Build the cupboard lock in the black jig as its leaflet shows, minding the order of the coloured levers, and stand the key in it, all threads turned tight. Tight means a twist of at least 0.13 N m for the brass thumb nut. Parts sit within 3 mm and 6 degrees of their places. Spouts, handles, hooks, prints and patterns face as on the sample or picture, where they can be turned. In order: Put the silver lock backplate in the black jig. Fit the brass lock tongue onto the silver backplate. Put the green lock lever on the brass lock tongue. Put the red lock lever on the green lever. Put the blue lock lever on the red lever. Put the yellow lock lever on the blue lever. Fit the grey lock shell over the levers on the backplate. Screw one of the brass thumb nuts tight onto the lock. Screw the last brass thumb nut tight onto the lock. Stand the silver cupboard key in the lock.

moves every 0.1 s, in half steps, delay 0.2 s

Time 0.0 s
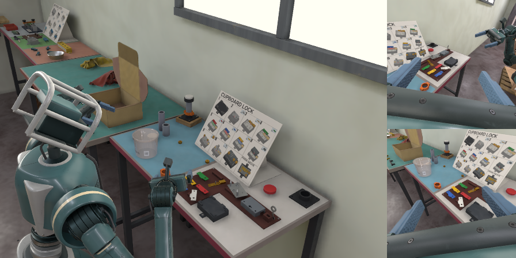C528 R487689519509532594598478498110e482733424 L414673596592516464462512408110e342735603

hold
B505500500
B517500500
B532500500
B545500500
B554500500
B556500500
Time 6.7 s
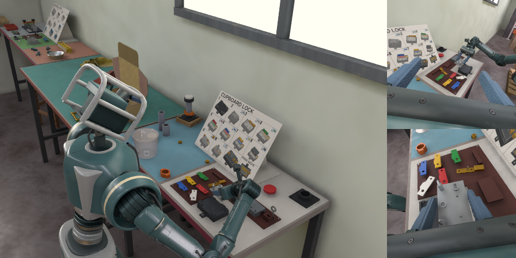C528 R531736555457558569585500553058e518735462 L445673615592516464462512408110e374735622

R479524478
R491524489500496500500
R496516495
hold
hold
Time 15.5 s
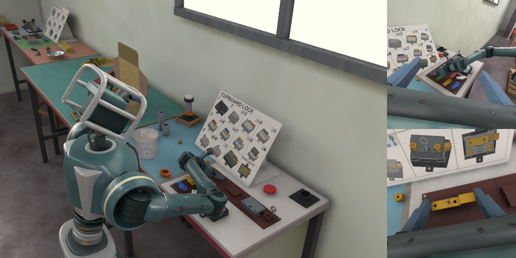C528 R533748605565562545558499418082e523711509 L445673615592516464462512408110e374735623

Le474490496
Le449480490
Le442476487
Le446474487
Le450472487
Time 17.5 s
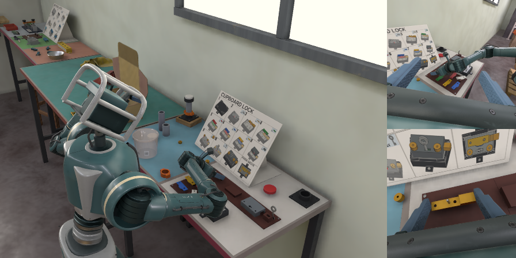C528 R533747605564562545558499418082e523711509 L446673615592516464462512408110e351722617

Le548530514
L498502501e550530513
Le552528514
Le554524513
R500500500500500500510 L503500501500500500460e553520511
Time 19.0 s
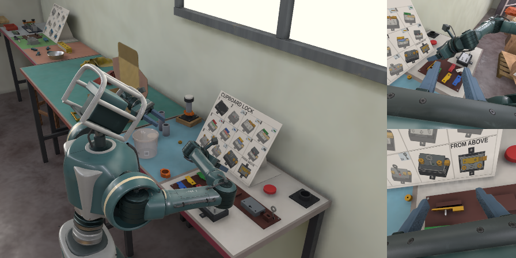C528 R534730598556567548565499424089e530696503 L471688612580535451445508417037e375724631

R523442398495458504500e528486361 L604558489509518520500
R524458386498454501500 L604560489510518517500e611490514
R522476383500452500500 L602560488510520517500
R522484383502452499500 L600558488512520517500
R525494379504450498500 L602564488511518515500
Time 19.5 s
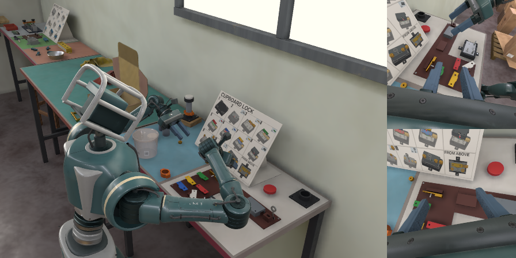C528 R539714573535571561587500451089e538688472 L498704609563552442431503428035e400720639

R527498379504450500500 L600568488510516513500
R525500379504452500500 L589578489509514509500
R524502382506452499500 L577584492507510506500
R523506385509454500500 L561588495504504505500
R523508394510456502500 L546582495
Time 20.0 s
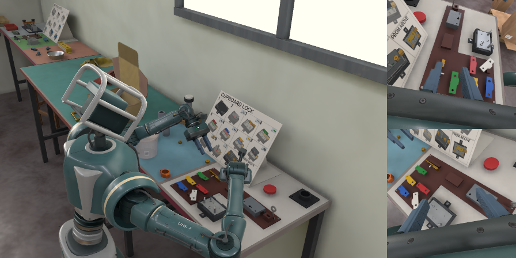C528 R545712541504569573600500494089e527689432 L523723606546564439420500440035e428718634

R519508406510460502500 L527564497
R516508418512464503500 L511544500
R513510426515468504500 L504520500
R513514431518472505500
R510514449516478506500
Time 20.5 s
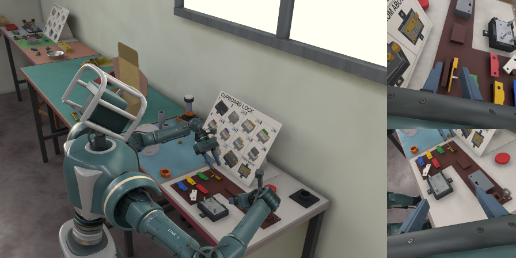C528 R550714515475560576595501530089e515689417 L531739605544566439419500441035e435722628

R506512469511486506500
R502508486506494504500
R500504496503498501500
hold
hold
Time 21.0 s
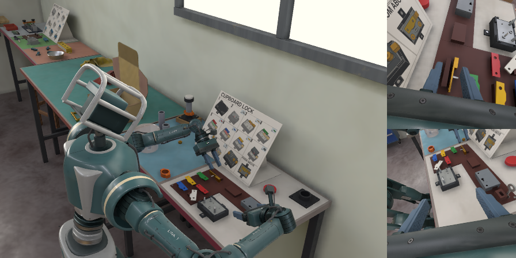C528 R552716505462550578590501543089e514690416 L532740605544566439419500441035e435722628

hold
Le497492508
Le492474521
L500498500e488462527
Le489456529
Le492458526
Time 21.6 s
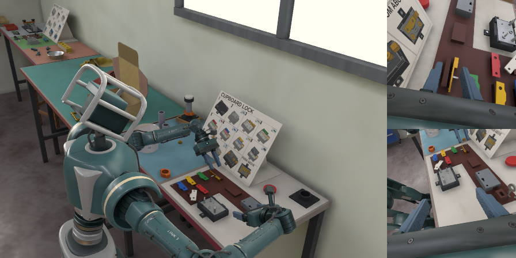C528 R552716505462550578590501544089e514690416 L532740605544566439419500441035e434720630

Le493458523
Le496458519
L501498502e497458517
Le499458513
Le497456512
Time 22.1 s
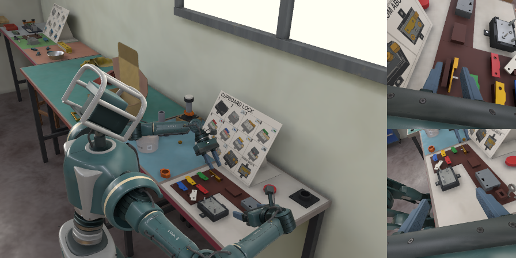C528 R552716505462550578590501544089e514690416 L531740605544566439419500441035e432709636

L502500499499500498500e500466509
Le502484504
L500500500
hold
hold
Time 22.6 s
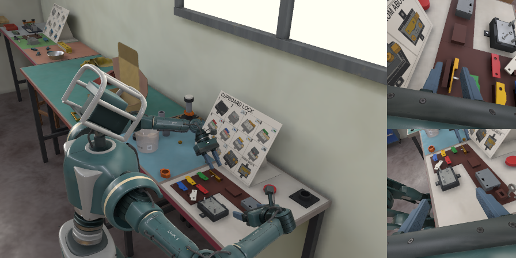C528 R552717505462550578590501544089e514690416 L532740605545565439419500441035e432700639

L500500500501502502500
L500500500504506505500
L499498498510510507500
L499500498518522512500
L499500498529534516500
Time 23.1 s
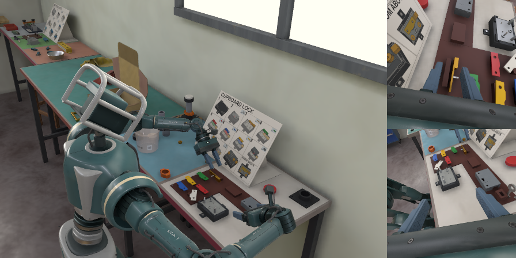C528 R552716505462550578590501544089e514690416 L531740605541568439418500443035e433699639

L500500496540546517500
L498498496551554517540
L498498496557558514540
L497500499561560510540
L497500499563560503540
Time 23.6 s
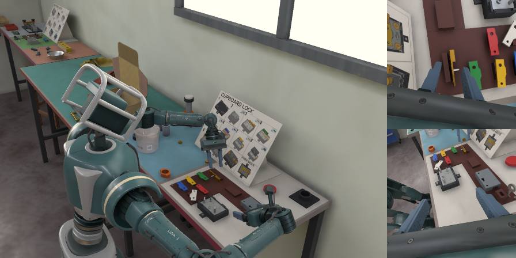C528 R552716505462550578590501544089e514690416 L531739604510590458402501479043e448690631

L498500496562560497537
L498500496559560489500
L499502498557562481500
R500500500 L497502499555562476500
L497502499551560471500
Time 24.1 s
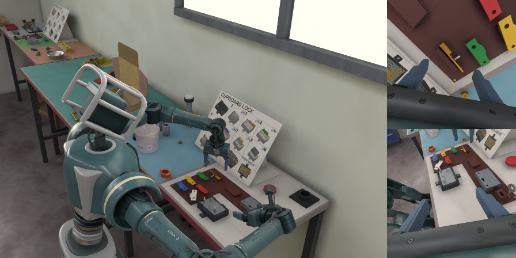C528 R552716505462550578590501544089e514690416 L531739604504599511406500535088e458679622

L499504498544554467500
L499506498536548467500
L498510496526540471500
L499514498519530478500e479502518
L499518498510516489500e491504509
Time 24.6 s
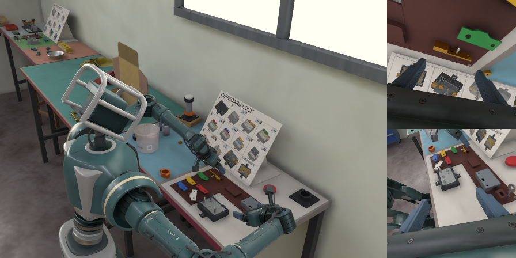C528 R552716505462550578590501544089e514690416 L530740603544582538436499577093e451673627

L500518500502506495500e497508503
L500514500
L500506500500500500500
hold
L500500500
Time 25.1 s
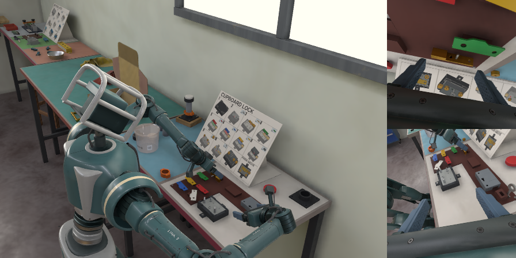C528 R552716505462550578590501544089e514690416 L530744603554575537444499583093e448675630

hold
L500506500
L500514500
L500522500
L500524500
L500520500
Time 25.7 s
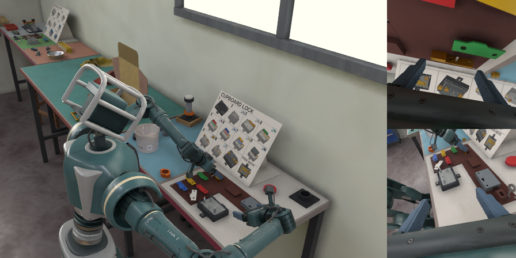C528 R552716505462550578590501544089e514690416 L530746603554575537444499583093e449676630

L500516500
L500510500
hold
hold
L500498500500500500486
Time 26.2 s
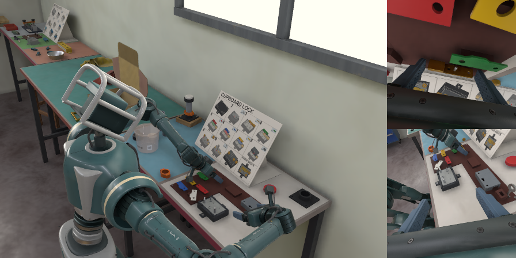C528 R552716505462550578590501544089e514690416 L530750603554575537444499583093e450678629

hold
hold
hold
hold
L500500500500500500497
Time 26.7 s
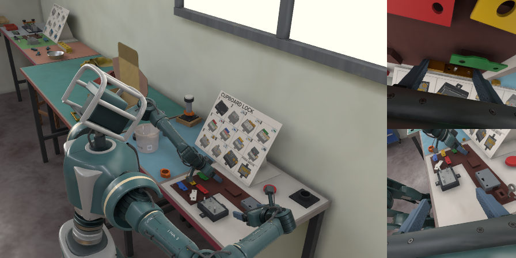C528 R552716505462550578590501544089e514690416 L530750603554575537444499583082e450678629

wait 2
L500488500
L502476499500498500500
L505468496494490507500
L508470488488480516500
L514474478478466525500
L519480470468454532500
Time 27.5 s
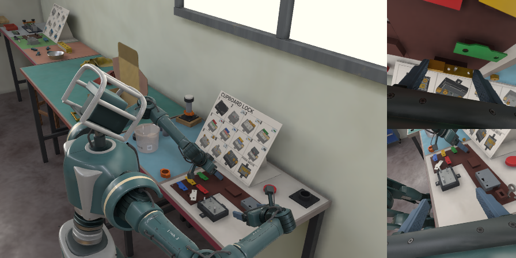C528 R552716505462550578590501544089e514690416 L531745602550578538440499580082e450676629

L520486462456444535500
L523490457446436535500
L524496455441436529500
L524498456437434521500
L525500458434434514500
